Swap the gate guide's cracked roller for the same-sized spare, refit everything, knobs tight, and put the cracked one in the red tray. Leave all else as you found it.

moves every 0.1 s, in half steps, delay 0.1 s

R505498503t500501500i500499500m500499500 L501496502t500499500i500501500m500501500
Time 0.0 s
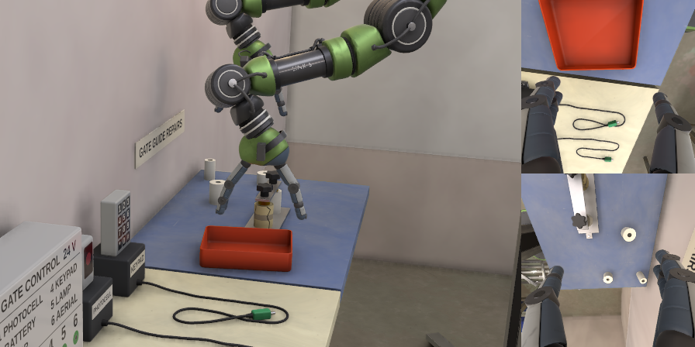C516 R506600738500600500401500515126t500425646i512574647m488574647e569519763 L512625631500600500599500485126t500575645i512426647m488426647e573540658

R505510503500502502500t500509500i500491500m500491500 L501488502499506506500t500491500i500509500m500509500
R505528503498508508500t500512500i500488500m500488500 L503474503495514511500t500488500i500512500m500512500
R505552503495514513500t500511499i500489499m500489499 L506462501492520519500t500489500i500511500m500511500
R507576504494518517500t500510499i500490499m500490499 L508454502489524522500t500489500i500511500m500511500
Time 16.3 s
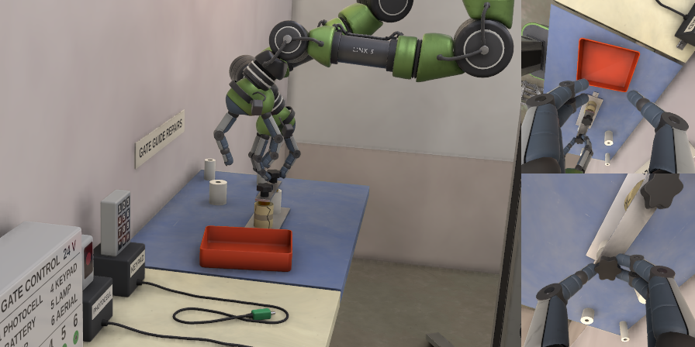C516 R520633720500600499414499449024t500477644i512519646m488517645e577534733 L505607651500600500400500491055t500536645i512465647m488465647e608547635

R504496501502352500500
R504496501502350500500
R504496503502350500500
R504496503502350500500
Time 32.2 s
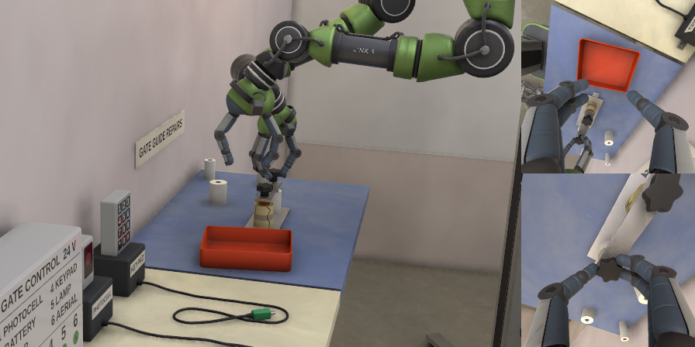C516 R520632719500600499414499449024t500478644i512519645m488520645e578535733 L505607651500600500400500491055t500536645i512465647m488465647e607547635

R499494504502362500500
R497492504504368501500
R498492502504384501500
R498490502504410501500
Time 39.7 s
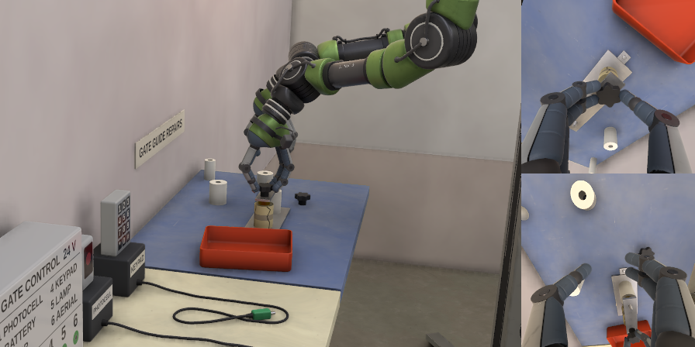C516 R518629753500600500597500474048t500467646i512532647m488532646e618547745 L516633694499600501409500459027t500526645i512483645m488481646e592546645

L561500512t500496499i500494501m500494501
L547500531500500498500i500495500m500496500
L529500550t500491498i500497500
L503498560t500491498
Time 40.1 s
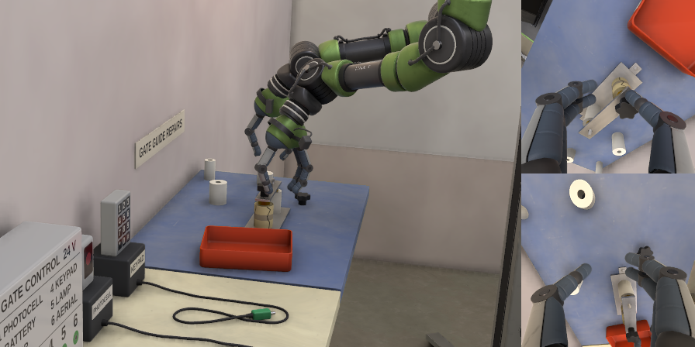C516 R519629752500600500597500474048t500467646i512532647m488532646e618547745 L526633693499600500409499458041t500533645i512475646m488475646e596547642

L480498559t500495499
L462500540
L456500518t500502500
L454500493t500504501
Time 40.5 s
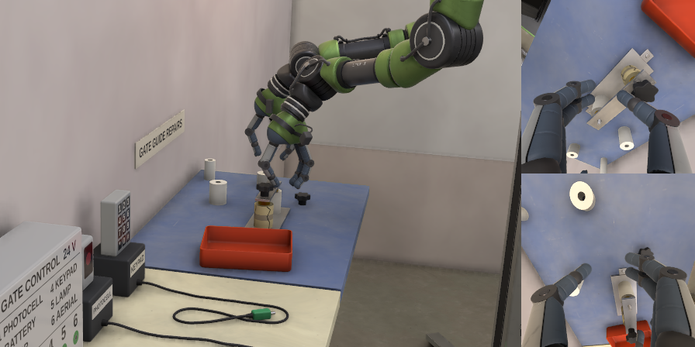C516 R519629754500600500597500474048t500467646i512532647m488532646e618547745 L524632702500600500409500458030t500521643i512474646m488474646e592546647

L460500476t500506501
L473500460t500506502
L485500450t500508502
L507502442t500508502
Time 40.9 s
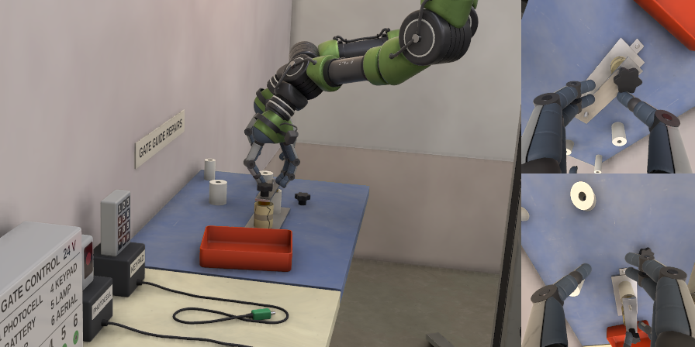C516 R519629754500600500597500474048t500467646i512532647m488532646e618547745 L517632702500600501409500459031t500522643i512474646m488474646e589545650

L527504442
L544502462
L551500479t500496499
L553500502t500494499
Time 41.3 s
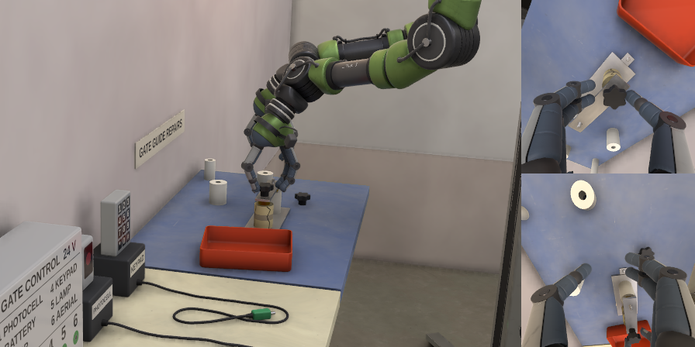C516 R518629753500600500597500474048t500467646i512532647m488532646e618547745 L518632694500600500409500459042t500533645i512474646m488474646e593546644

L549500522t500492499
L535498541t500490498
L518498554t500488498
L490496561t500490498
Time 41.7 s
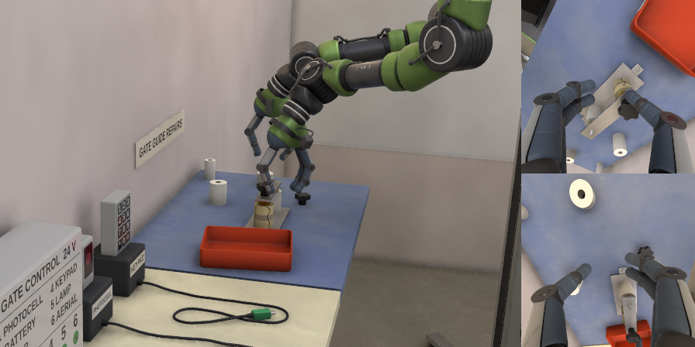C516 R519629753500600500597500474048t500467646i512532647m488532646e618547745 L526633693500600499409500458040t500531645i512474646m488474646e596547642

L472500550
L458500529t500501500
L454500507t500504501
L456498486t500505501i500499500m500499500
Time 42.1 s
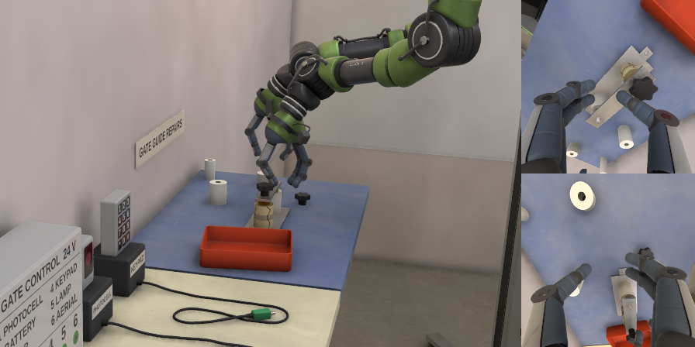C516 R519629754500600500597500474048t500467646i512532647m488532646e618547745 L523632703500600500409500458029t500520642i512474646m488474646e592546648

L465498469t500507502
L480498454t500508502
L496500446t500509502
L519502443t500507502
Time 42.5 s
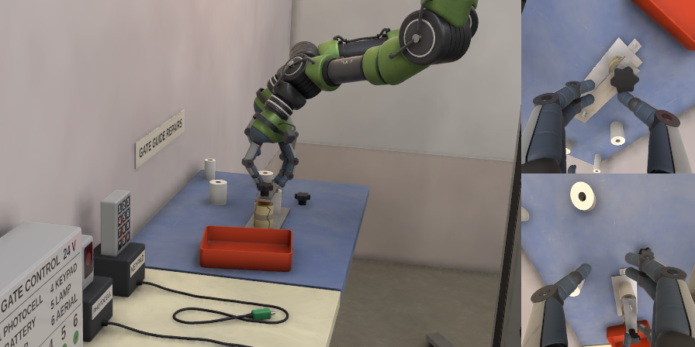C516 R519629754500600500597500474048t500467646i512532647m488532646e618547745 L516632701500600501409500459033t500524643i512473646m488473646e589545649

L538502452
L548500473t500498500
L553500490t500495499
L550500514t500493499
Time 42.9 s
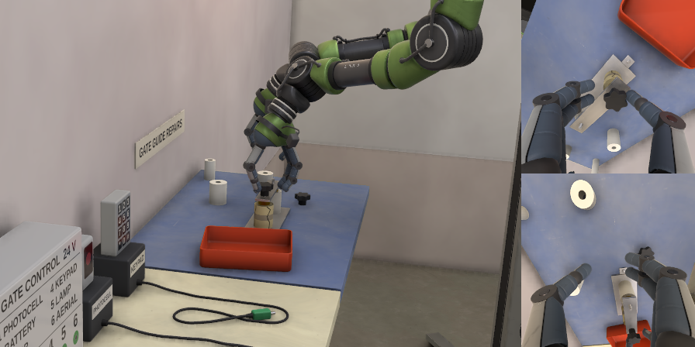C516 R518629753500600500597500474048t500467646i512532647m488532646e618547745 L519632693500600500409500459044t500534646i512473646m488473646e594546644

L543500531t500490498
L525500548t500489498
L505498560t500488498
L478496559t500494499
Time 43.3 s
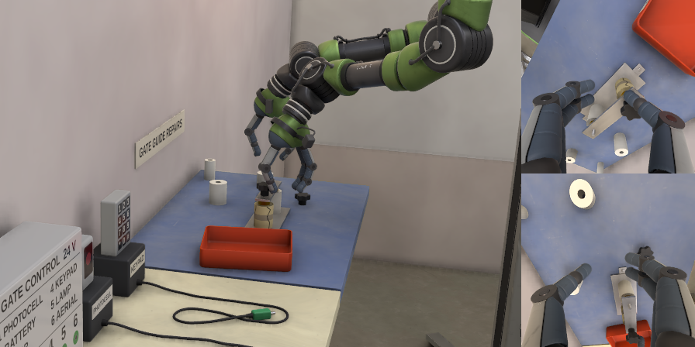C516 R519629752500600500597500474048t500467646i512532647m488532646e618547745 L527632694500600499410500457037t500527644i512473646m488473646e596547642

L463498544
L455500520t500503501
L454500495t500505501
L462498474t500505501
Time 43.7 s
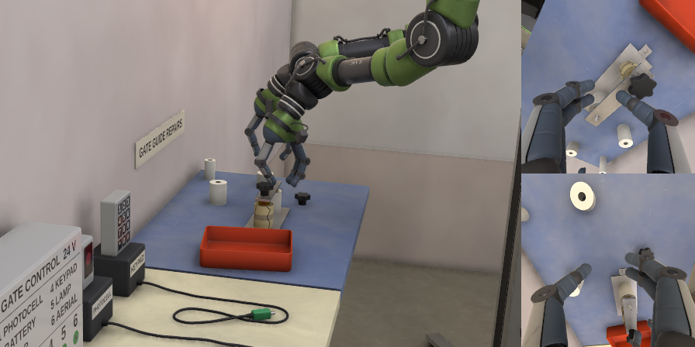C516 R519629754500600500597500474048t500467646i512532647m488532646e618547745 L522632703500600500409500458030t500520643i512473646m488473646e591546649

L471498460t500507501
L477500451t500508502
L483502448t500502503i500503501m500503501
L494502458498498500500t500503502i500510501m500510501
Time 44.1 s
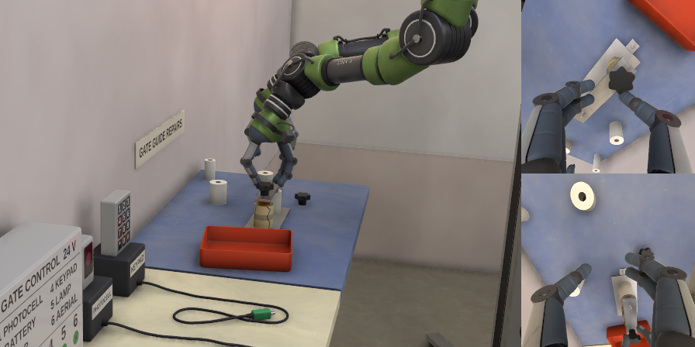C516 R519629754500600500597500474048t500467646i512532647m488532646e618547745 L516632700500600501409500459036t500526644i512473646m488473646e589545649

L498500477t500493498i500505499m500505499
Lt500482493i500511496m500511496
Lt500472487i500518492m500517492
Lt500478491i500516494m500516494
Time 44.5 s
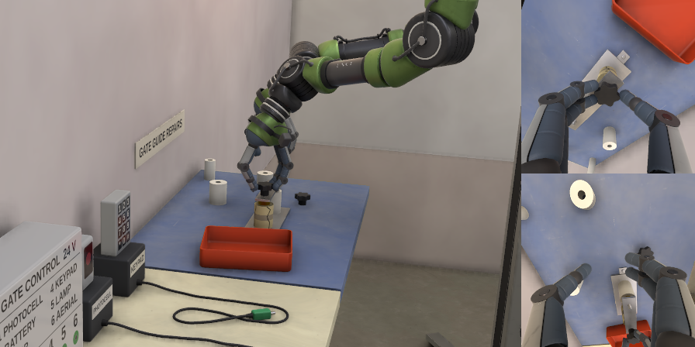C516 R519629753500600500597500474048t500467646i512532647m488532646e618547745 L515632694500600500409500458027t500523644i512479646m488479646e590546647

Lt500480492i500514495
Lt500483494i500512496m500513495
hold
L502496500500484500500t500482493i500513495m500514495
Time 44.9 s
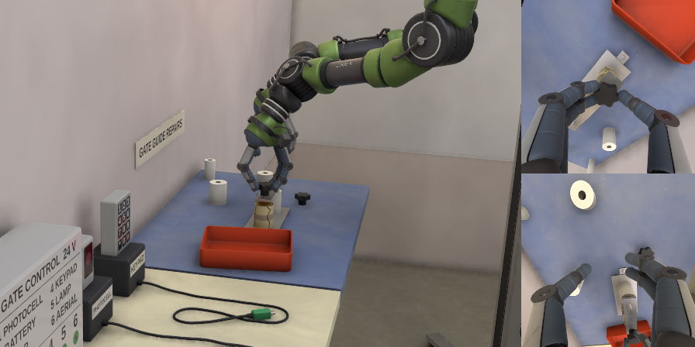C516 R518629753500600500597500474048t500467646i512532647m488532646e618547745 L514632694500600500409500458026t500522643i512480645m488479645e590546647

L502496500500458500500t500483493i500512495m500513495
L502496500500422500500
L502496500500390500500t500481492i500513495m500515494
L502496500500368500500t500478490i500516494m500517493
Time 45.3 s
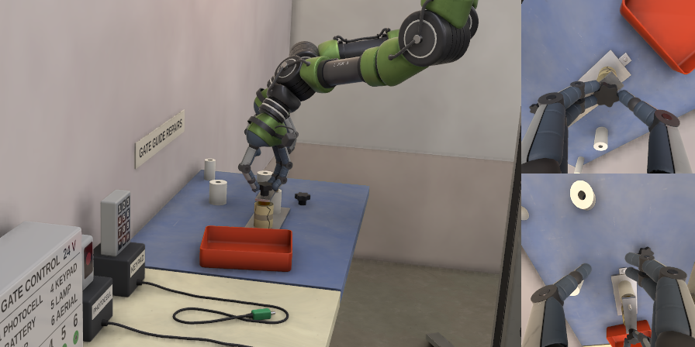C516 R519629753500600500597500474048t500467646i512532647m488532646e618547745 L514632694501600500418501442026t500522643i512480645m488479645e588545649

L502496502500356500500t500475489i500518493m500520492
L502496502498352500500t500474488i500519493m500521492
L502496502498352500500
L502496502498352500500
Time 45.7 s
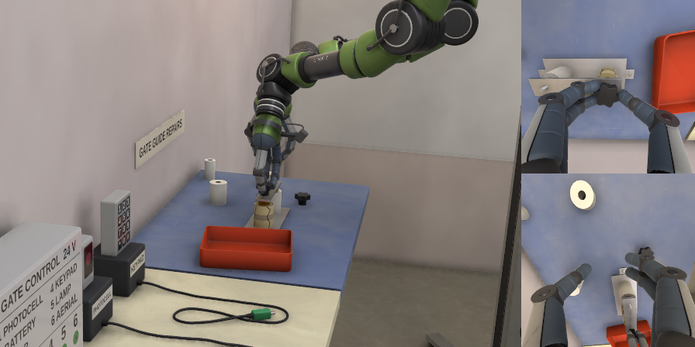C516 R519629753500600500597500474048t500467646i512532647m488532646e618547745 L515632694500600501481501402025t500522643i512480645m488479645e577541658

L500496502498352500500
L500496502500350498500
L500496502500350498500
L500496502500350498500
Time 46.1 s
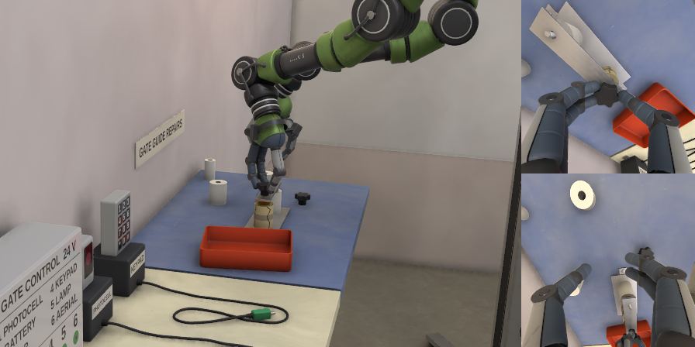C516 R519629753500600500597500474048t500467646i512532647m488532646e618547745 L515632694499600500560500420025t500522643i512480645m488479645e566536663

L498496502500350498500
L498496500500350500500
L498496500502350500500
L498496500502350500500
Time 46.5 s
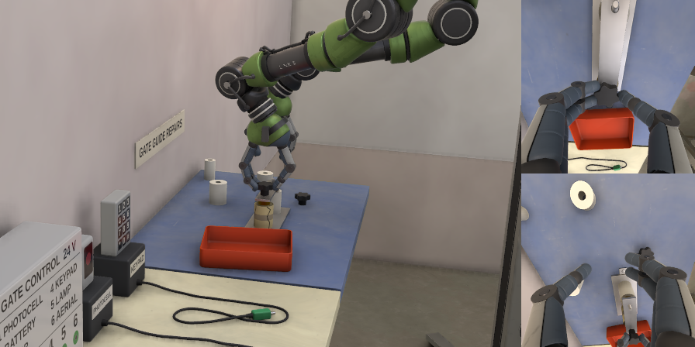C516 R519629753500600500597500474048t500467646i512532647m488532646e618547745 L515632695500600499600500490025t500522643i512480645m488480645e564537658

L498496500502350500500
L498496500502350500500
L498496500502350500500
L498496498502350500500
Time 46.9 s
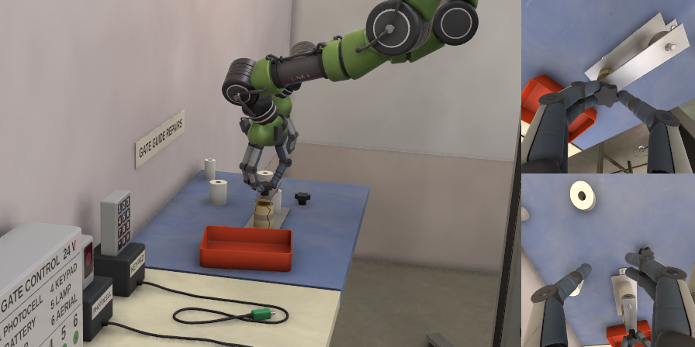C516 R519629753500600500597500474048t500467646i512532647m488532646e618547745 L515632695500600499574501567025t500522643i512480645m488479645e574542650

L500496498502350500500
L500494498502354502500
L500494498502360502500
L500494498501368504500
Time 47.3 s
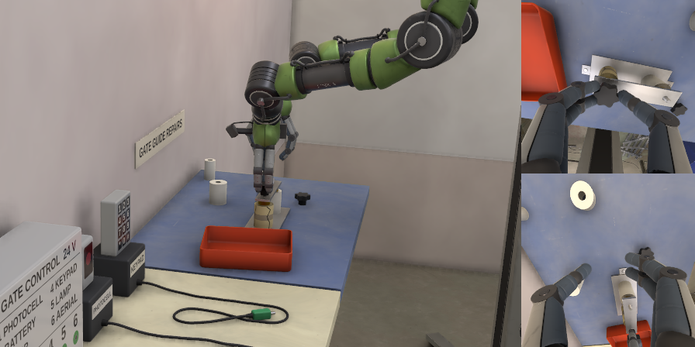C516 R519629753500600500597500474048t500467646i512532647m488532646e618547745 L515632695501600498500502600025t500522643i512480645m488479645e587546643

L503492496501382504500
L502490498501404504500
L502490498504440503500
hold
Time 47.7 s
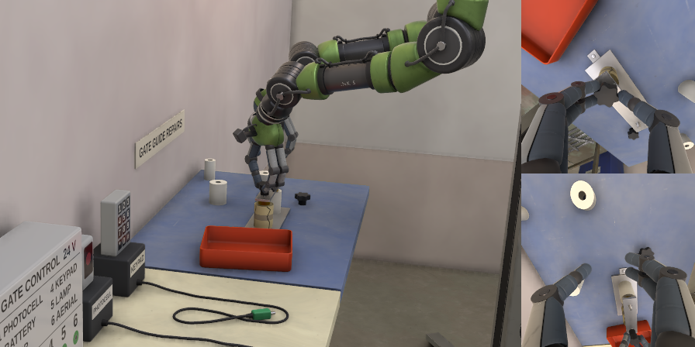C516 R518629753500600500597500474048t500467646i512532647m488532646e618547745 L514632695501600499437502577025t500522643i512480645m488479645e595547640

L502492498502490502500
hold
hold
L502494500t500476489i500517493m500519492
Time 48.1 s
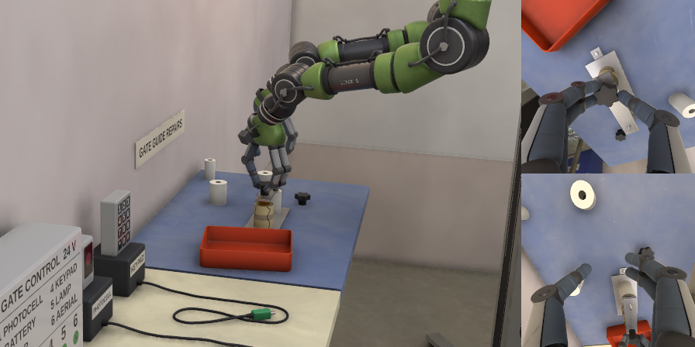C516 R518629753500600500597500474048t500467646i512532647m488532646e618547745 L514632695501600500427501569025t500522643i512480645m488479645e596547640

L502496500t500489496i500508497m500509497
Lt500501500i500499500m500499500
L502496498500504502500t500502500i500499500m500498500
L502498498500526500500t500502500i500498500m500497500
L502498498500556500500t500503500i500497500m500497500
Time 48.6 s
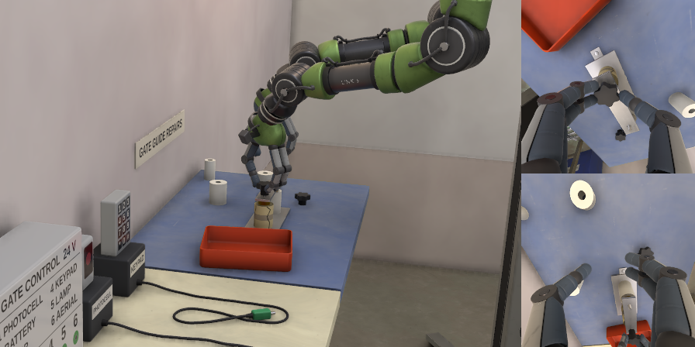C516 R519629753500600500597500474048t500467646i512532647m488532646e618547745 L514632695500600500428500569029t500524644i512478645m488478646e596547640

L502500500500588500500t500506501i500493501m500494501
L502500500502610500500t500507502i500493501m500494501
L500498500502626500500i500494501
L500496502502636500500t500502500m500497500
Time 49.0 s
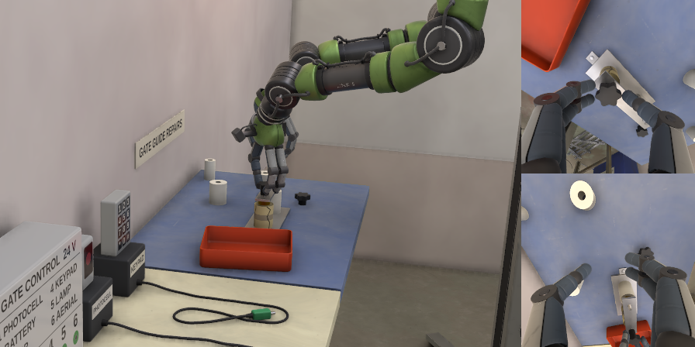C516 R519629753500600500597500474048t500467646i512532647m488532646e618547745 L515632695501600499460501592041t500530645i512473646m488472646e593546641

L500496502502642500500t500500501m500498500
L502498502502644500500t500499500i500499500
L502498500500646498500
L502498498500646498500
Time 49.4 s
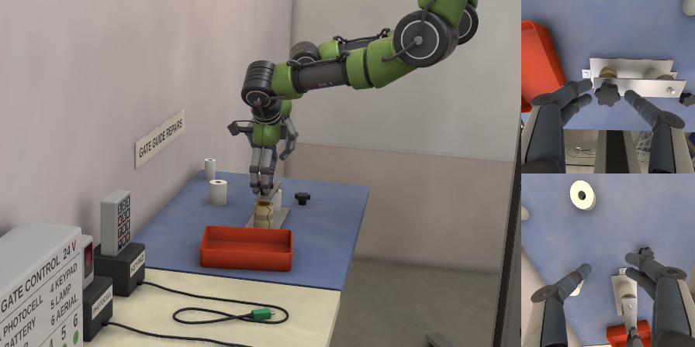C516 R519629753500600500597500474048t500467646i512532647m488532646e618547745 L515632695499600499536501593045t500532646i512470647m488469646e582545645

L502496498500646498500t500501500
L502498498500646498500t500501500
L502496498498646500500
L502498498498646500500
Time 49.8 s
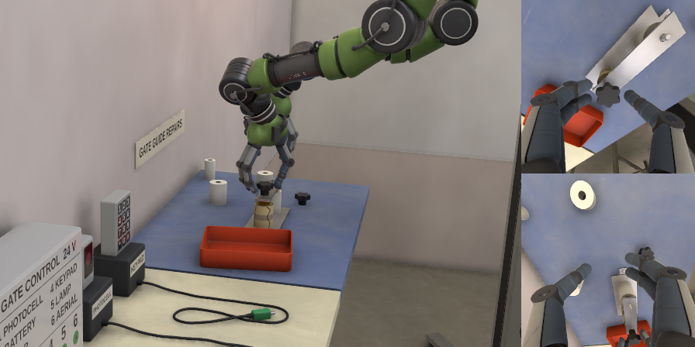C516 R519629753500600500597500474048t500467646i512532647m488532646e618547745 L515632695499600501593500537046t500532645i512469647m488469646e569540653

L502496498498646500500
L502498498498646500500
L502496500498646500500
L504498499498646500500
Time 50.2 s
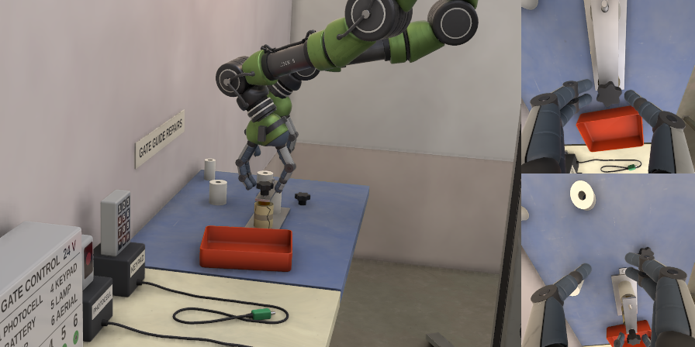C516 R519629753500600500597500474048t500467646i512532647m488532646e618547745 L514632695499600500590501457046t500532645i512469647m488469646e564536661

L502498498498646500500
L502498498498646500500
L502498498498646500500
L502498498498646500500
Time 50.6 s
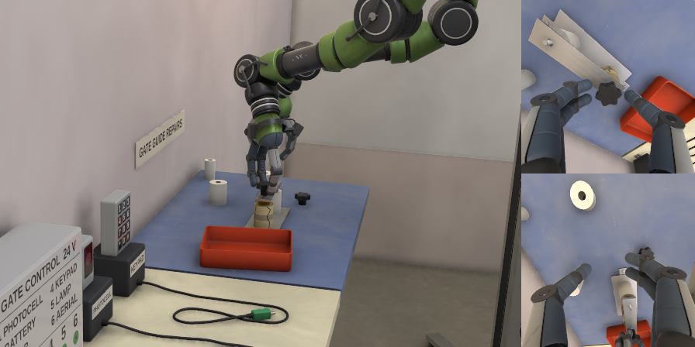C516 R519629753500600500597500474048t500467646i512532647m488532646e618547745 L515632695500600501530501404046t500532645i512469647m488469646e570538662

L502498498500646500500
L502498498500646502500
L501498496500646502500
L502498498500644502500
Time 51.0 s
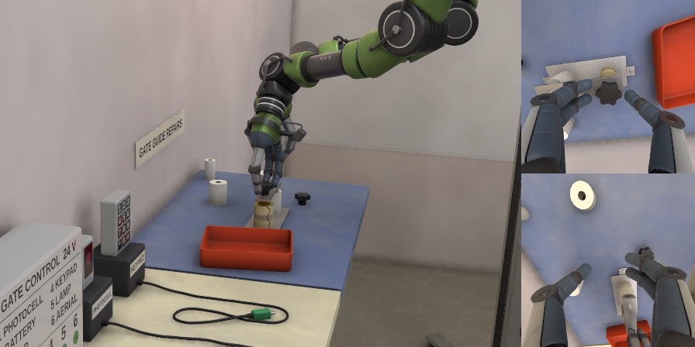C516 R519629753500600500597500474048t500467646i512532647m488532646e618547745 L514632695501600501450501413046t500532645i512469647m488469646e581543655

L500498498500632502500
L502500498502614502500t500499500i500502500m500501500
L500500498502578502500t500490500i500510500m500510500
Lt500488500i500512500m500512500
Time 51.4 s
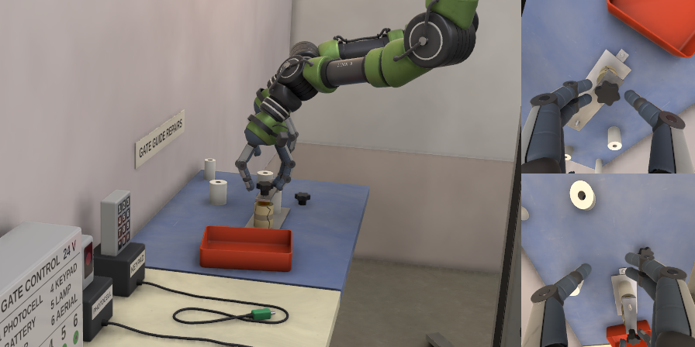C516 R519629753500600500597500474048t500467646i512532647m488532646e618547745 L515632695501600499404501472046t500532645i512470647m488469646e591546646

L500498500502496502500t500488500i500511500m500511500
L502498500500456500500t500495498i500504499m500503499
L502500500500418500500t500483493i500513495m500512496
L502500500500386500500t500471485i500522490m500521491
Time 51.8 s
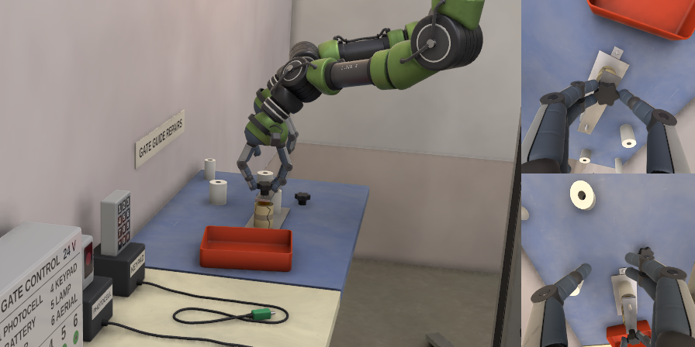C516 R519629753500600500597500474048t500467646i512532647m488532646e618547745 L514632695500600500402500482028t500524646i512478647m488478647e593546644

L502498498500366500500t500468483i500524489m500523490
L504496501500356500500t500467483i500525489m500525490
L504496501500354500500t500468484
L504496503498352500500
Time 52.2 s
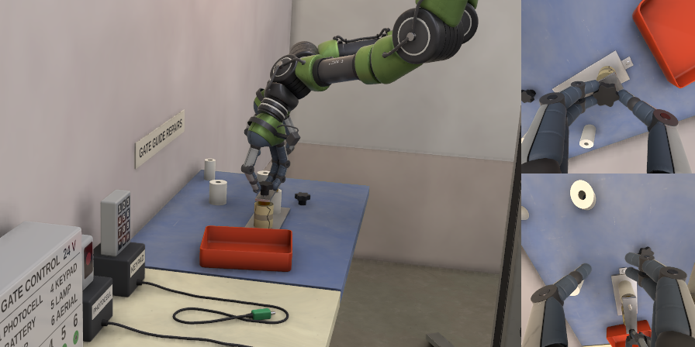C516 R518629753500600500597500474048t500467646i512532647m488532646e618547745 L514632694500600501435501424025t500522644i512480646m488480646e585544652

L502496502498352500500
L502496502498352500500
L502496502498352500500
L502496502498352498500
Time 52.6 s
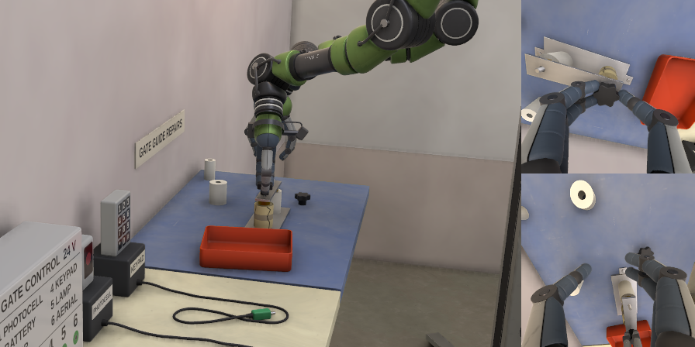C516 R519629753500600500597500474048t500467646i512532647m488532646e618547745 L515632694499600501511501401025t500522644i512480646m488480646e573539661

L500496502500352498500
L500496502500352498500
L500496502500354498500
L498496502500352498500
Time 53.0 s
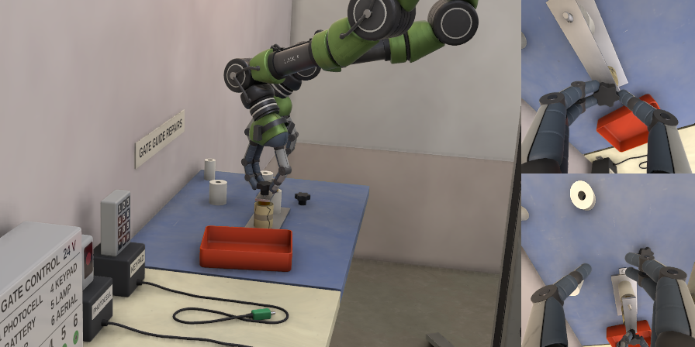C516 R519629753500600500597500474048t500467646i512532647m488532646e618547745 L515632694499600500580501441025t500522644i512480646m488480646e565536662

L498496502502352498500
L498496502502352500500
L498496502502352500500
L498496500502352500500
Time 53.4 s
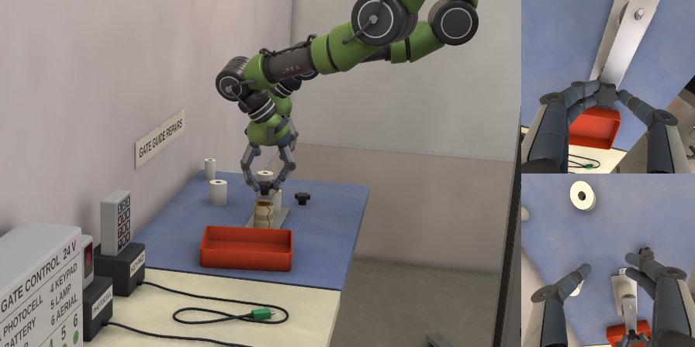C516 R519629753500600500597500474048t500467646i512532647m488532646e618547745 L515632695499600499598501518025t500522644i512480646m488480646e567539655

L498496500502352498500
L498496500502352498500
L498496498502352500500
L498496498502352500500
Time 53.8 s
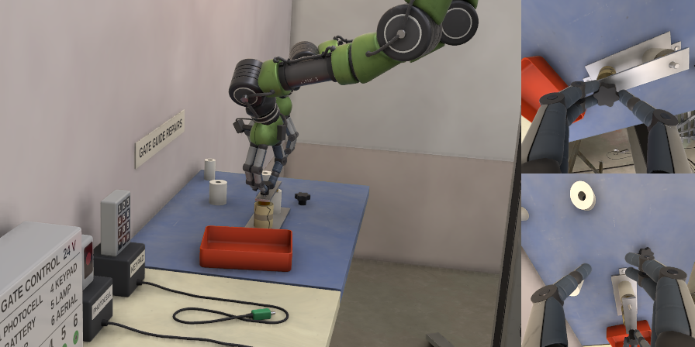C516 R519629753500600500597500474048t500467646i512532647m488532646e618547745 L515632695500600499554501584025t500522644i512480646m488480646e578543647

L498494498502356502500
L501494496502362502500
L501492496502374502500
L501492496502388502500
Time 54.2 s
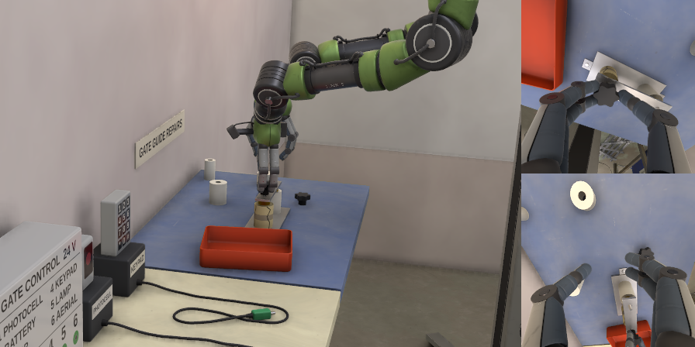C516 R519629753500600500597500474048t500467646i512532647m488532646e618547745 L515632695501600498476502597025t500522644i512480646m488480646e591546642

L500492498504412503500
L502490498503446505500
hold
hold
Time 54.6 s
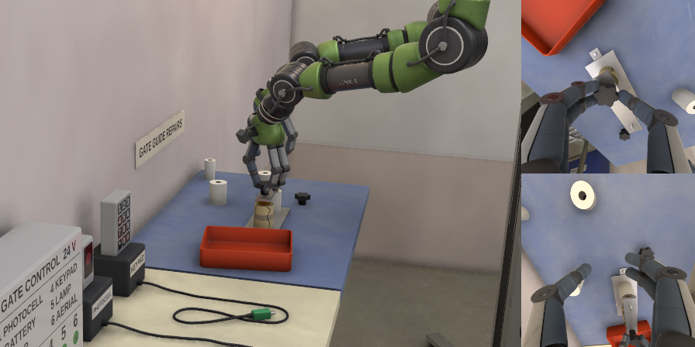C516 R518629753500600500597500474048t500467646i512532647m488532646e618547745 L514632695501600500430501571025t500522644i512480646m488480646e596547640

hold
hold
L502494498500500500500t500474488i500520492m500520492
L502496498t500490497i500508498m500508498
Lt500501500i500499500m500499500
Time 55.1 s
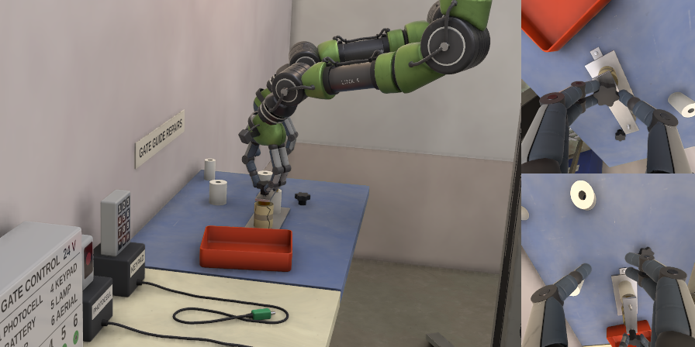C516 R518629753500600500597500474048t500467646i512532647m488532646e618547745 L514632695500600500427500569025t500522644i512480646m488480646e597547640

L502496498500504500500t500502500i500498500m500498500
L502498500500524500500t500502500i500497500m500497500
L500498500500550500500t500502500i500496500m500496500
L502500498500582500500t500507500i500492500m500492500
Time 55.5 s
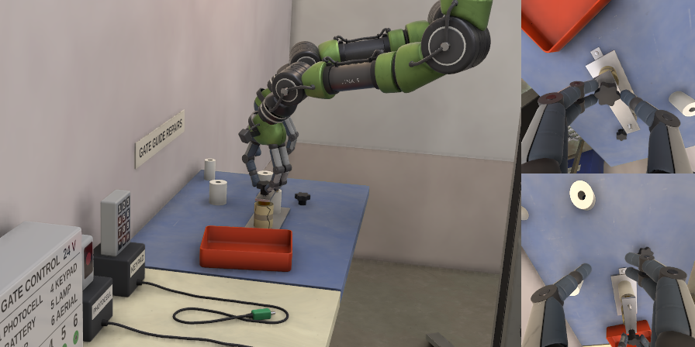C516 R519629753500600500597500474048t500467646i512532647m488532646e618547745 L515631695500600500430500571031t500526645i512478646m488478646e596547640

L502500498500606500500
L502500500502622500500t500504500
L500496502502630500500
L500496502502632500500i500499500m500499500
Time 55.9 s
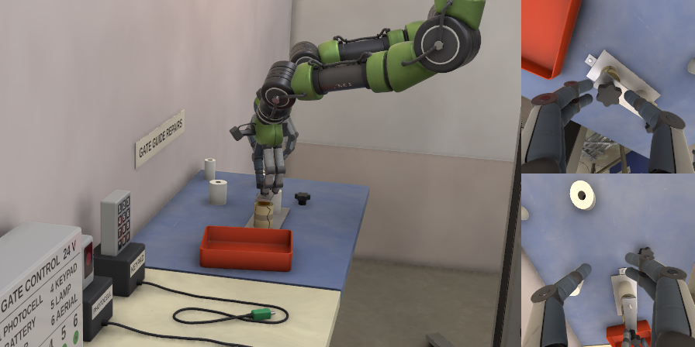C516 R519629753500600500597500474048t500467646i512532647m488532646e618547745 L515632694501600499474501597045t500532645i512470646m488470646e592546641

L500496502502634500500
L502498500502634498500
L502498500500634498500
L502498498500632498500
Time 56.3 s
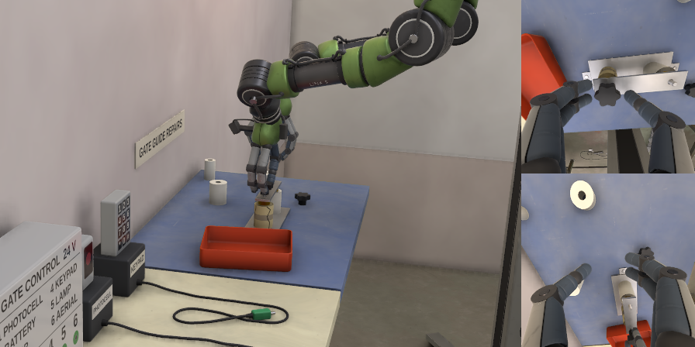C516 R519629753500600500597500474048t500467646i512532647m488532646e618547745 L515632695499600500547501588045t500532645i512470646m488470646e580544646

L502498498500632498500
L502498498500632498500
L502496498498632500500
L502496500498632500500
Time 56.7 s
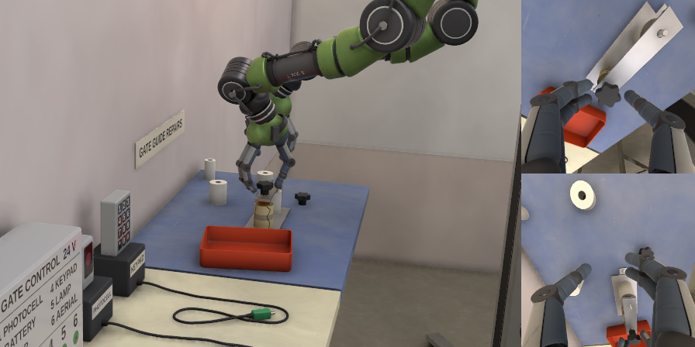C516 R519629753500600500597500474048t500467646i512532647m488532646e618547745 L515632695500600500595500532045t500532645i512470646m488470646e568539653

L504498501498632500500
L504498501500634498500
L502498498500632498500
L502498498500618500500
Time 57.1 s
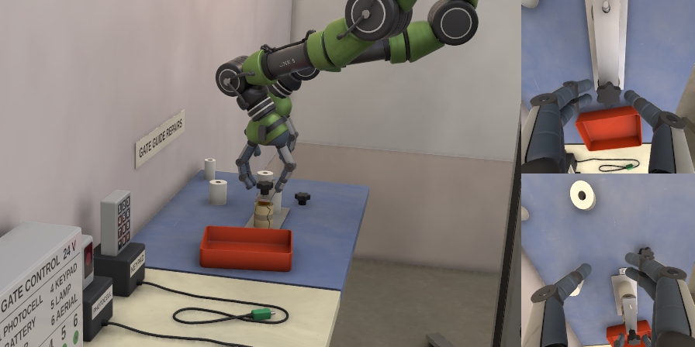C516 R519629753500600500597500474048t500467646i512532647m488532646e618547745 L515632695499600500591501459045t500532645i512470646m488470646e564536660

L502498498498598500500t500497500i500503500m500503500
L502498498498564500500t500489500i500511500m500511500
L502498498498530500500t500489500i500511500m500512500
L502498498500488502500i500507500m500507500
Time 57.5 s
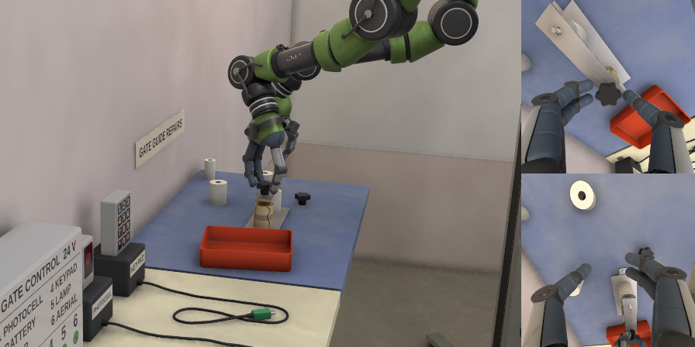C516 R519629753500600500597500474048t500467646i512532647m488532646e618547745 L515632695500600500553500415038t500528645i512473646m488473646e567536663

L502498500500454502500t500495498i500503499m500503499
L502498500500418500500t500483492i500511495m500511495
L502498500500392500500t500471485i500520491m500521491
L500498500502376500500t500470485i500522491m500522491
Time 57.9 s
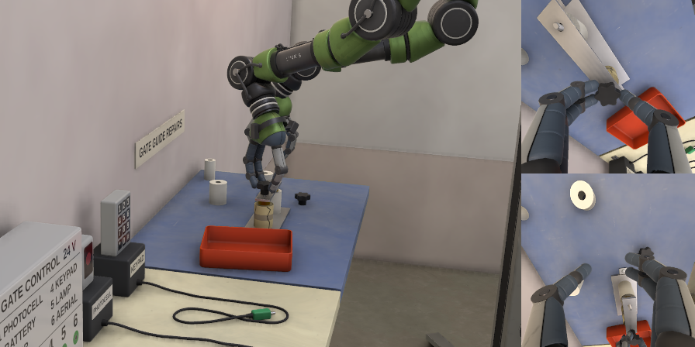C516 R519629753500600500597500474048t500467646i512532647m488532646e618547745 L515632694500600500566500425027t500523645i512479646m488479646e566536663

L500496502502370500500t500469485i500524491m500523491
L500496502502368500500
L500496502500366500500t500470485i500524490
L500496502500366500500
